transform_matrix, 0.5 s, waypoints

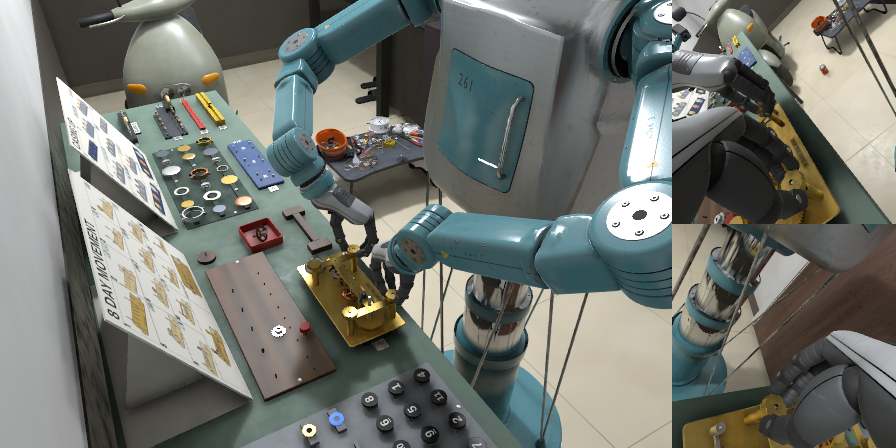R 330 -68 82, 0 0 -100, -67 75 0, 18, tips 15 29 124, 24 62 125, 6 62 125. L 330 75 82, 0 0 -100, -3 100 0, 17, tips 15 -31 124, 24 -63 125, 6 -62 124. Base. Camera 692 640 717, -34 -73 -59, -89 45 -4
right matrix: -0.746 -0.666 -0.001 0.330 -0.666 0.746 -0.004 -0.068 0.003 -0.002 -1.000 0.082; gripper: 0.018; thumb: 0.015 0.029 0.124; index: 0.024 0.062 0.125; middle: 0.006 0.062 0.125
left matrix: -0.999 -0.034 -0.001 0.330 -0.034 0.999 0.004 0.075 0.001 0.004 -1.000 0.082; gripper: 0.017; thumb: 0.015 -0.031 0.124; index: 0.024 -0.063 0.125; middle: 0.006 -0.062 0.124
base: 0.000 0.000 0.000

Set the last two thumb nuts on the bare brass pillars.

right matrix: -0.992 0.126 -0.007 0.329 0.126 0.992 0.001 -0.068 0.008 0.000 -1.000 0.082; gripper: 0.002; thumb: 0.015 0.038 0.122; index: 0.024 0.061 0.124; middle: 0.006 0.057 0.123
left matrix: -0.676 0.737 0.000 0.330 0.737 0.676 0.005 0.074 0.004 0.003 -1.000 0.082; gripper: 0.002; thumb: 0.014 -0.042 0.121; index: 0.023 -0.058 0.124; middle: 0.006 -0.060 0.124
